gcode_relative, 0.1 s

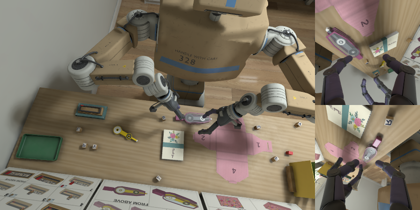R 302 -64 936, 3 51 -86, -87 -40 -27, 40, tips 0 -29 146, 0 28 146. L 338 46 906, 13 -52 -84, 92 -26 30, 76, tips 0 46 146, 0 -46 146. Base. Camera 597 -162 1693, -38 -1 -92, -11 99 4

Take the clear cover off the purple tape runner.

T1 G91 G1 X-2.9 Y4.8 Z-13.1 A-1.8 B3.4 C-4.7 S40.1
T2 G91 G1 X-12.0 Y-8.3 Z-5.4 A0.9 B3.8 C4.9 S76.0
